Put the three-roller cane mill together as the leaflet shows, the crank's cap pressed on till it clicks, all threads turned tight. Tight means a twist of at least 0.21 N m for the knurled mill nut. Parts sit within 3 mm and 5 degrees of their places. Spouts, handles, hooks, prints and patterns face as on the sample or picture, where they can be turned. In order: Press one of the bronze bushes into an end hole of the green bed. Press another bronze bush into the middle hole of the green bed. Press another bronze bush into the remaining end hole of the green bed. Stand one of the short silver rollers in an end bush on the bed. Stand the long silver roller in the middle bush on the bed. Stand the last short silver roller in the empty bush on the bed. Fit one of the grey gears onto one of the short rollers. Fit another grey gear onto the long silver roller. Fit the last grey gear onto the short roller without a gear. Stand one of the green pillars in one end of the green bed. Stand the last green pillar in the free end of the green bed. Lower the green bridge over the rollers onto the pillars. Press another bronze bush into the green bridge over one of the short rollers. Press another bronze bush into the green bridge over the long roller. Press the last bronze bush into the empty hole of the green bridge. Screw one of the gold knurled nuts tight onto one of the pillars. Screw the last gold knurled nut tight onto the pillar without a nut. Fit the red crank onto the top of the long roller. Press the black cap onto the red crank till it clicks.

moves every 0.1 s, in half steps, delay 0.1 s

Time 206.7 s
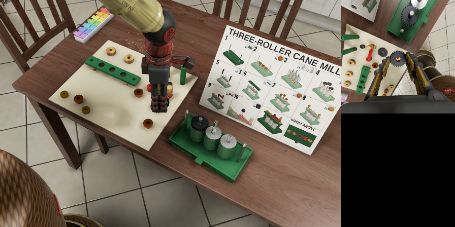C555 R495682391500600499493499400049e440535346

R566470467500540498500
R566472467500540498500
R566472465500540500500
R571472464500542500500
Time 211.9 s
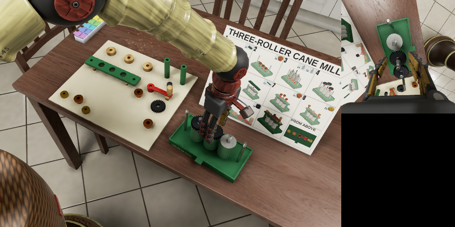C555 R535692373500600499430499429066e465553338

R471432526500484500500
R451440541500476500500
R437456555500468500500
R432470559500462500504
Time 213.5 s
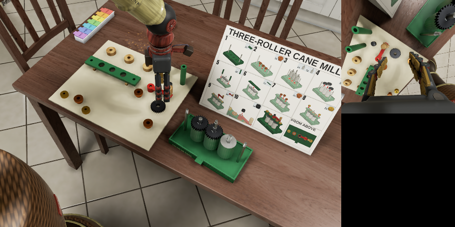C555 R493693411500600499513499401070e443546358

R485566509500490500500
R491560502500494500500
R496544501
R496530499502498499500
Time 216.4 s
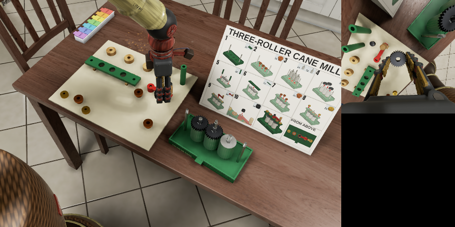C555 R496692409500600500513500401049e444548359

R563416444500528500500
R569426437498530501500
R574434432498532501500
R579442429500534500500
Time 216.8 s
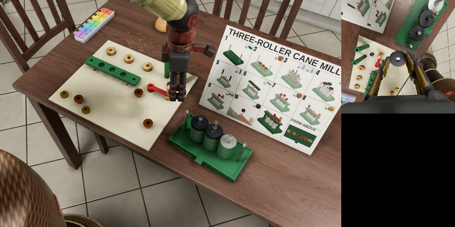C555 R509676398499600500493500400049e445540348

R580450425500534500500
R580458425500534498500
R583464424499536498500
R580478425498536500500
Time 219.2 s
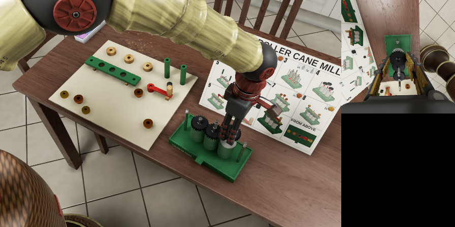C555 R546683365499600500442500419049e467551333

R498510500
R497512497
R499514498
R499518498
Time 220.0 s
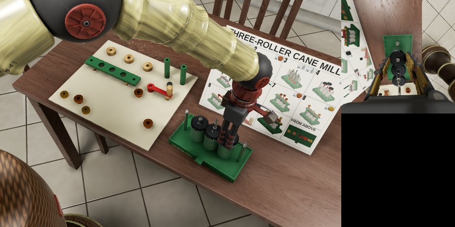C555 R546690365500600500443500418049e469555334

R498512500
R499510498
R499506498
hold
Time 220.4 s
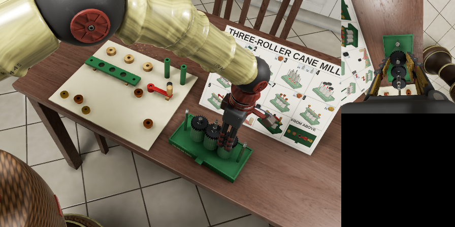C555 R546694365500600500443500418049e470557334

Re515508508
hold
hold
hold
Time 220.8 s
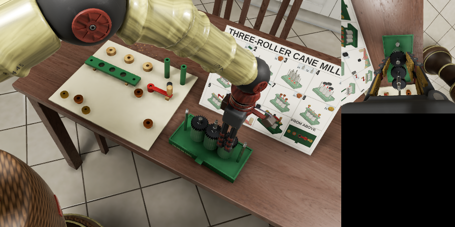C555 R546694365500600500443500418049e470557334

R498498500500500500517
hold
R499496498
R497496497
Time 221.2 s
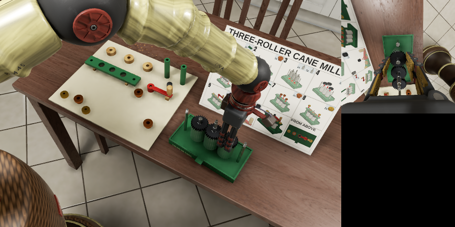C555 R546694366499600500443499418049e470557334

hold
hold
hold
hold
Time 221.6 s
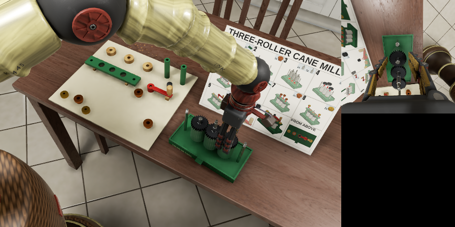C555 R546694365499600500443500418066e470557334

R499490498
R498480500
R498454501
R494428507
R490406522
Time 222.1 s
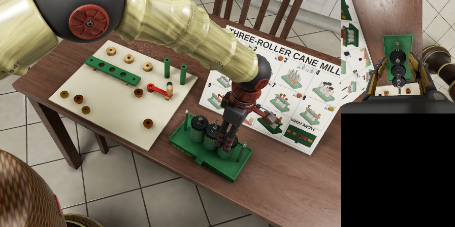C555 R545690366499600500443499418066e469555334

R480406540
R472420565
R465442584
R457468601
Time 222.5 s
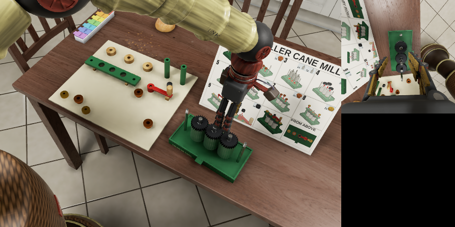C555 R543674371500600500443500418066e462546335

R455486608502500500471
R452504610502500500500
R453514608
R453522606
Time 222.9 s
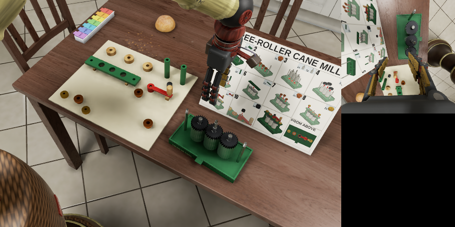C555 R534669395500600500443500418066e457546345

R453526606
R454530604
R454532602
R457534599
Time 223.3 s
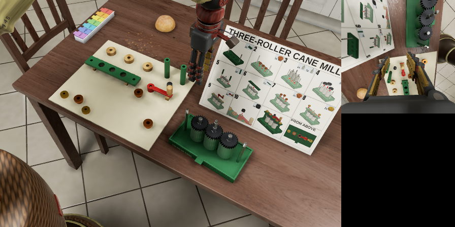C555 R525675417500600499443499418050e454553358

R459534591
R467532576
R473528559
R480526540
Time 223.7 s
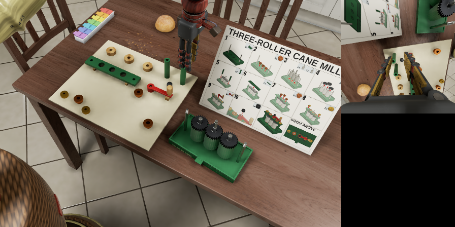C555 R517683436500600499443499418037e452562369

R487522528
R492518517
R494516507500500500500
R498510501
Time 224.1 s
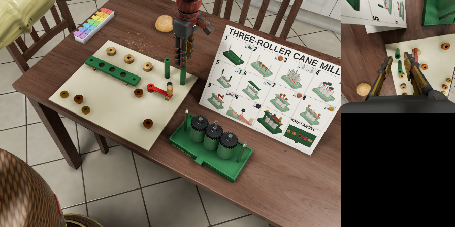C555 R514688443500600500443499418037e452568374

hold
R499500498
hold
hold
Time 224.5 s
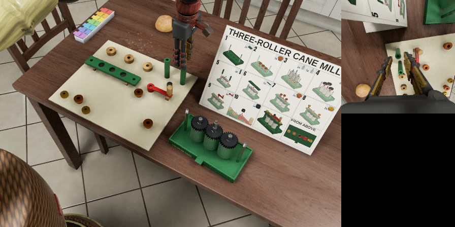C555 R514690444500600499443499418037e452569374

hold
R499500496
R499506496
R499524494
R501542496
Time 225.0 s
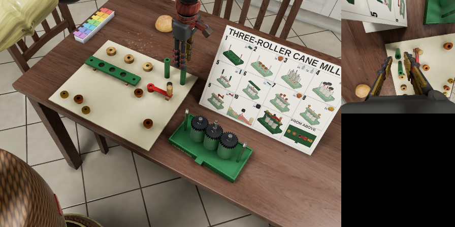C555 R513691443500600500443499418037e452570374

R501556496
R500558498
R499550498
R499536498502498500476
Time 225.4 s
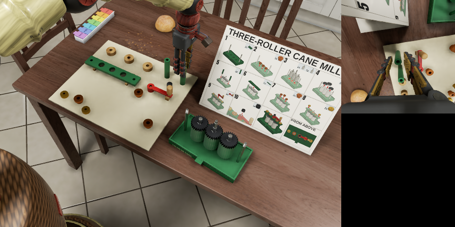C555 R514702443499600499443499418037e454577376

R497520497
R497508495
R499500498500500498500
hold
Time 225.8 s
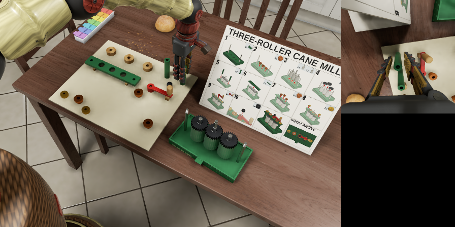C555 R514708443499600500443499418037e455580377

hold
hold
hold
hold
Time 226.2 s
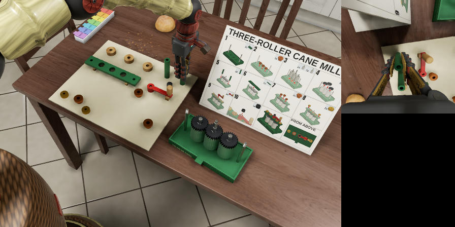C555 R514708443500600500443500418020e455580377

R499490496
R499482496500500500493
R499472498500500500504
R499462498
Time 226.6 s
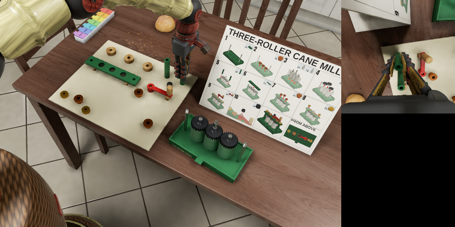C555 R514707443500600500443500418020e455580377

R498450493
R500440484
R499428463
R500420440
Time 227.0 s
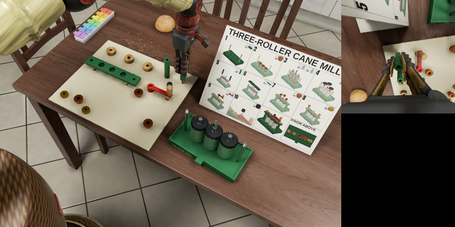C555 R514700443500600500443500418020e453573375

R499416419
R499424405
R500434399
R501440397
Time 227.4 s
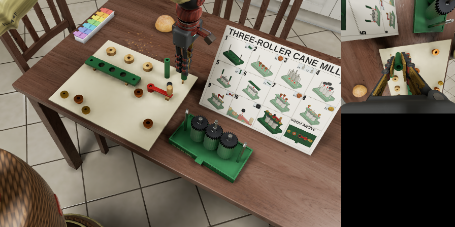C555 R514684428500600501443500418020e451557365

R502446393498502501500
R502448393
R501456397
R500462407500500500500
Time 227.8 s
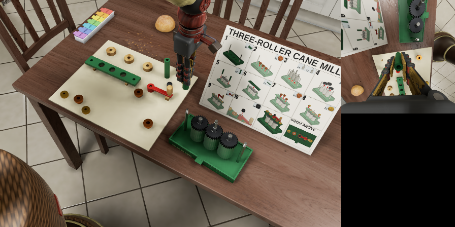C555 R514675410500600500443500418020e448543351

R498476423
R498486440
R500496457
R501500469
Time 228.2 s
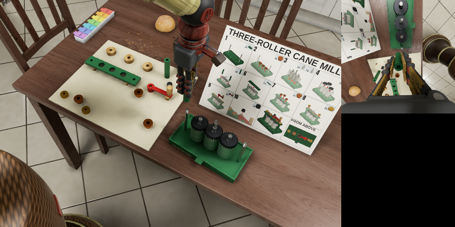C555 R514669392500600501442500418020e445536342

R498508481
R499508489
R498506493
R499502496
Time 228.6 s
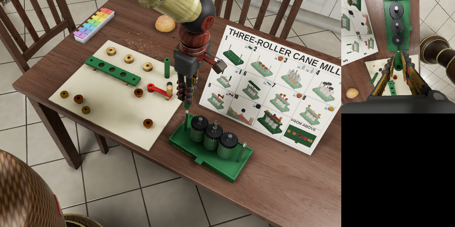C555 R514670388499600500443500418020e446536341

hold
hold
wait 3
R500498498
R500502498498500501500
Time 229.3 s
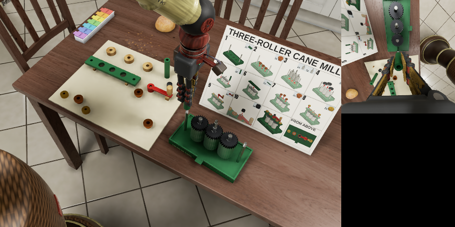C555 R514671388500600500442500418020e446536341

R500508498
R500512498
R499512498
R499508498
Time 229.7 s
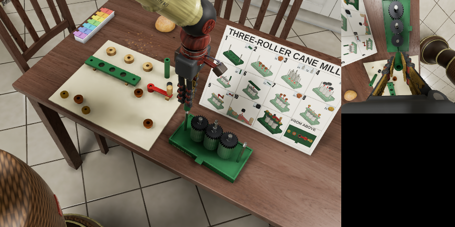C555 R515673388499600499443498418020e447538342

R499510498
R499512498
R499514498
R499510498
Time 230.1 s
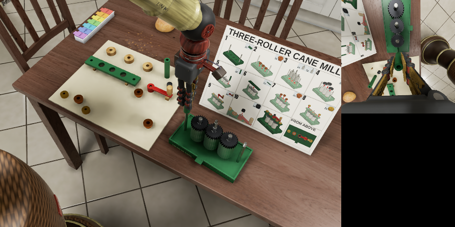C555 R514677388499600499443498418020e448539343

R499504496
R499500498
R499498498
hold
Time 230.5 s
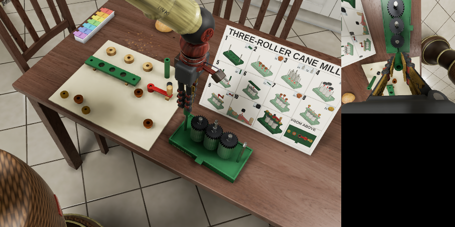C555 R515679388499600499443498418020e449540343

hold
hold
R499498498
R499504498
R499518498
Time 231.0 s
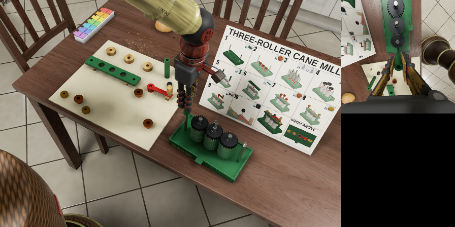C555 R514679388499600499443499418020e449540343

R499532498
R499546498
R499552498
R499554498
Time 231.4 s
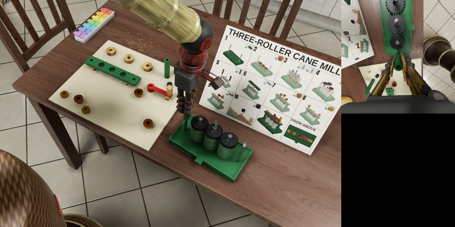C555 R514687388499600499443498418020e452544345

R499550498
R499550498
R499548498
R499540498
